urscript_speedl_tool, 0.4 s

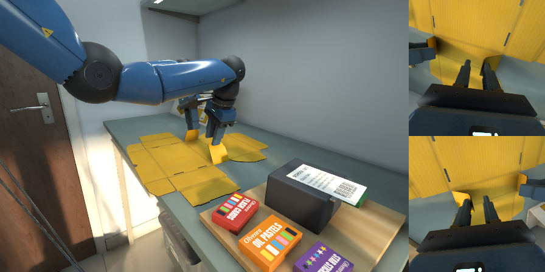R 30 223 604, -17 94 29, -48 -33 81, 30. L -40 222 724, 17 94 -29, -48 33 81, 30. Base. Camera 298, 0 34 94, 100 -1 0

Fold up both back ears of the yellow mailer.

speedl(in_tool([-0.001, 0.029, 0.065, -0.09, 0.00, 0.00]), a=5) # right
rq_move(172) # right
speedl(in_tool([0.001, -0.027, 0.065, 0.08, 0.00, 0.00]), a=5) # left
rq_move(173) # left
set_base([0.000, 0.000, 0.000])
